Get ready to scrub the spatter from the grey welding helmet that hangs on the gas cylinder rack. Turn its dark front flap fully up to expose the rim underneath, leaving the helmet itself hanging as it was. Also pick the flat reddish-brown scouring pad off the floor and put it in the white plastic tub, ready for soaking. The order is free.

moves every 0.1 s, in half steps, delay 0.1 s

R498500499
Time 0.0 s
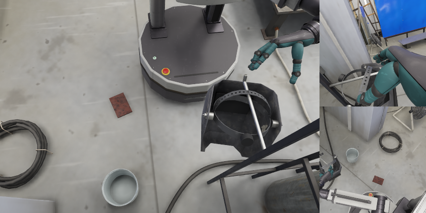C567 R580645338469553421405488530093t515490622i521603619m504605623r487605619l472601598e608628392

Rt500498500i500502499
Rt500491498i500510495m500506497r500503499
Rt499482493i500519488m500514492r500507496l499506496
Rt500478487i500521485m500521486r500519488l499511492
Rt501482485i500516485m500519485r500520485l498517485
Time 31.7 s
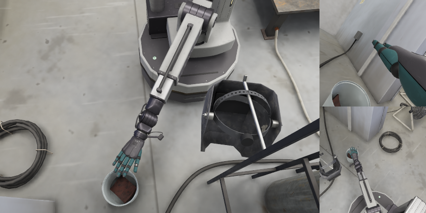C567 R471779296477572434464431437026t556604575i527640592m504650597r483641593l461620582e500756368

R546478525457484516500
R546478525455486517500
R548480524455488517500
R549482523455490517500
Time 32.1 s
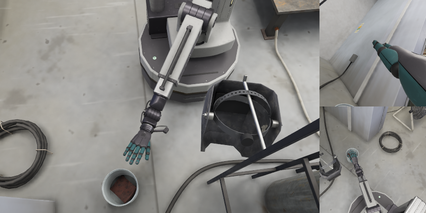C567 R480772301477544413481411460026t555604575i527640592m504650597r483641593l461620582e504766377

R550482521456490518500
R550482521456490518500
R550482521455490517500
R551482519455492517500
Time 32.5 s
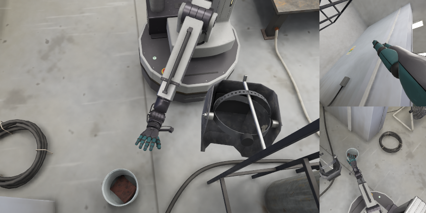C567 R491767306479511403496401489026t555604575i527640592m504650597r483641593l461620582e508777379

R551484519455494517500
R552484517454494519500
R554482516454492519500
R554480516454492519500
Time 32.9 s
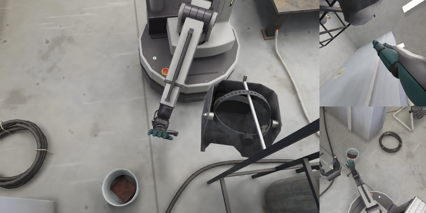C567 R502762311483477404509403522026t555604575i527640592m504650597r483641593l461620582e512787374

R556480512455492517500
R558478509453494516500
R561476506452494518500
R562474502455494517500
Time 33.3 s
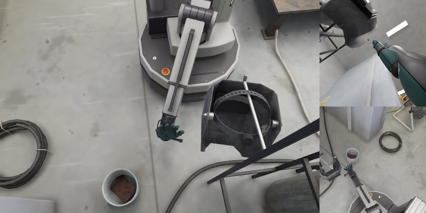C567 R514756314492445417519417553026t555604575i527640592m504650597r483641593l461620582e516793364

R553478497466496514500
R538482495475496511500
R521490496
R508498498495498501500
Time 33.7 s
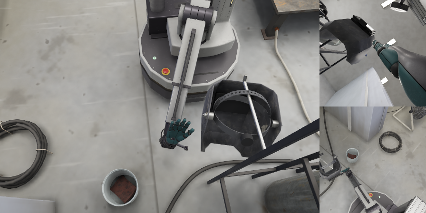C567 R524751314500427431525433570026t555604575i527640592m504650597r483641593l461620582e520794352

R503500499499500502500
hold
hold
R529494499499496497500
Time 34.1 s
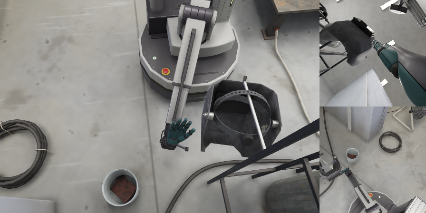C567 R525750315501427432525434571026t555604575i527640592m504650597r483641593l461620582e520794351

R562484498499494495500
R587472499498492492500
R597466498495490492500
R598460496491490492500
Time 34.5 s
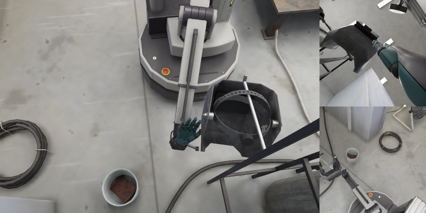C567 R539746314501426433519434573026t555604575i527640592m504650597r483641593l461620582e530791350

R596454495491490492500
R586452493492490493500
R575452491491492495500
R559458491493494496500
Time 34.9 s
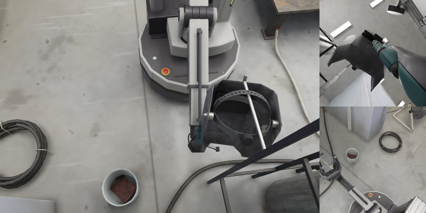C567 R558736313501422438510438578026t555604575i527640592m504650597r483641593l461620582e549784346

R545462494495496497500
R529468499497496498500
R520470502
R510476506498498499500
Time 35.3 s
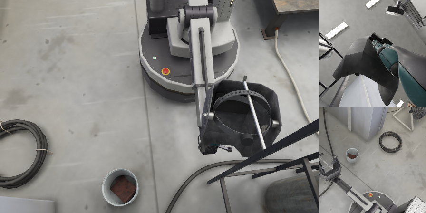C567 R566728312500419441506441580026t555604575i527640592m504650597r483641593l461620582e559777343

R507480509
R502482508497498501500
R501486510
R500490512m500498502r500499501
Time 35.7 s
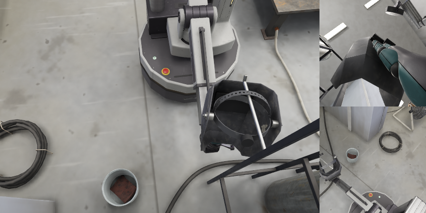C567 R568724314501418442505442582026t555604575i527640592m504650597r483642592l461620582e561774344

R502494515501498498500r499499502
R505496526504498498500m500499501
R508498537505498499500m500500499
R507498546507496500500r500500499
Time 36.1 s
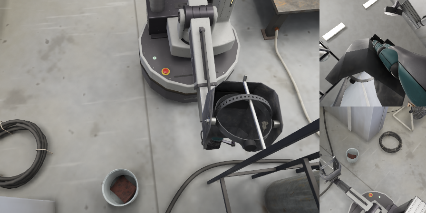C567 R569723319501419442504442581026t555604575i527640592m504649598r482641593l461620582e562772347

R508500549508496498500m501501498
R508500549505494499500r500500499
R509502547503494499500m501502498
R508500545500494500500m500502498
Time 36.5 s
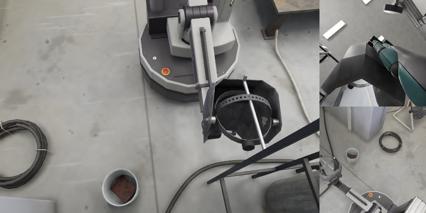C567 R571723329502421438500438579026t555604575i527640592m505649597r482641593l461620582e563771360

R509496543498494499500m500502498
R511492544498494499500m500501499
R510488546496494500500
R510482546496492500500m500499501
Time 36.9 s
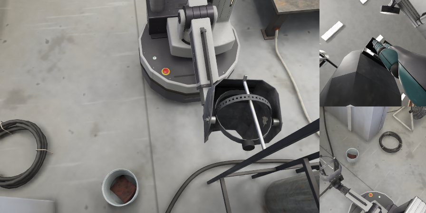C567 R573722338504421439497439579026t555604575i527640592m505650596r482641592l461620582e565770369

R510476541496492500500
R509472536494494499500m500499501
R508472530493496500500m500500501
R506470525491496499500m500500501
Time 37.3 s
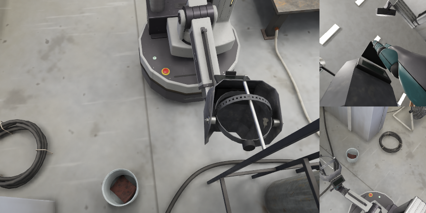C567 R576717347507419442492442581025t555604575i527640592m504648598r482641592l461620582e566766376

R506466517491496499500m500501499
R504464512492496498500m500500499
R504462509492496498500
R504458509489496498500m500502498
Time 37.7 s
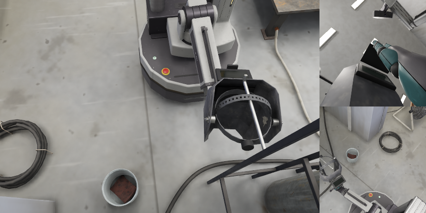C567 R577710351508415447490447584025t555604575i527640592m504648598r482641592l461620582e568761377

R504458509489496498500m500501499
R503460507492498498500m500502498
R501466505494498499500m501502498
R501474505496498500500
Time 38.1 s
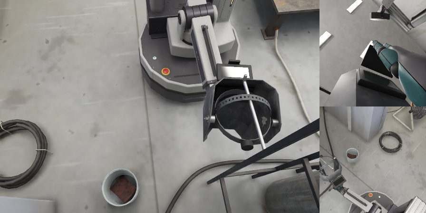C567 R578701353508412453487453587026t555604575i527640592m504650596r482641592l461620582e569754376

R501482503
R502490501498500499500
R500498500m500499501
hold
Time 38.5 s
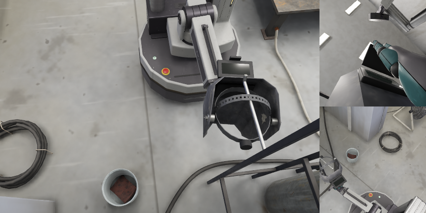C567 R578698354508411456486455588027t555604575i527640592m505652595r482641592l461620582e569750375

R498500499
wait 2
Rm499499502
R499498497
hold
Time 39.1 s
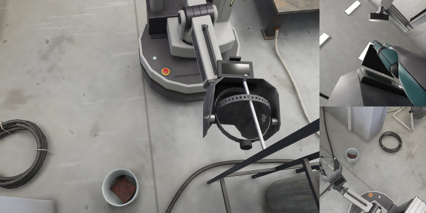C567 R578698354508411456486455588027t555604575i527640592m505651595r482641592l461620582e570750375

Rm500498502
R498500499m500497503
hold
R498506496
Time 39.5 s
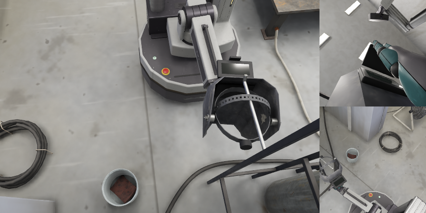C567 R578698354508411456486455588027t555604575i527640592m504651595r482641592l461620582e569750375

R498518492504500500500
R498532485508500502500m500498503
R498544480512500503500m500497503
R497548475512500503500m500498503
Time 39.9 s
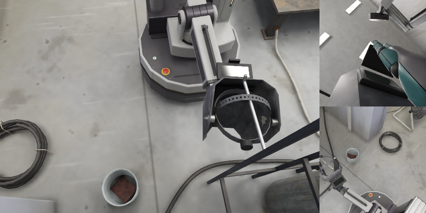C567 R578701352508412454487453587026t555604575i527640592m504650596r482641592l461620582e569753374

R494546471512500503500
R494542471511498502500
R496536472511500502500m500499501
R495534474511500502500
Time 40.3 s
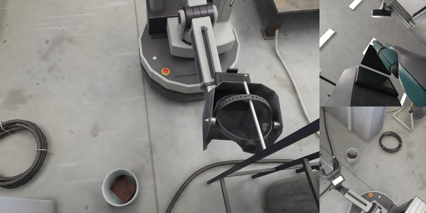C567 R577712347510416447487447583026t555604575i527640592m504649598r482641592l461620582e568762373

R496536476508500502500
R497546482511500502500
R497560486512500503500m500501499
R484570488512502503500m500501498
